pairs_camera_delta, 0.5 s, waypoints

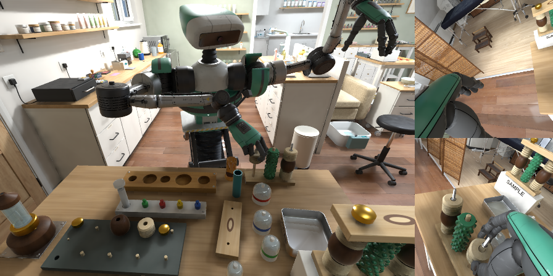R 168 54 701, 30 75 59, 53 38 -76, 36, tips 15 21 124, 24 72 125, 7 72 125, -11 43 56, -22 42 51. L 498 -282 645, 2 86 51, -45 -45 77, 96, tips 15 12 123, 21 -106 124, 4 -106 125, -13 -107 122, -28 -104 102. Base. Camera 530, -2 -86 -51

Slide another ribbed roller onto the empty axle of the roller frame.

R: position x=+1 y=+51 z=+30 rotation rx=-0.1 ry=+0.1 rz=-0.1 grip=-15 thumb thumb_x=+3 thumb_y=+26 thumb_z=-7 index index_x=-2 index_y=-13 index_z=-3 middle middle_x=+0 middle_y=-12 middle_z=-4 ring ring_x=+0 ring_y=+0 ring_z=+0 little little_x=+1 little_y=-1 little_z=+0 | L: position x=+0 y=+0 z=+0 | base forward=+0 left=+0 turn_left=+0.0
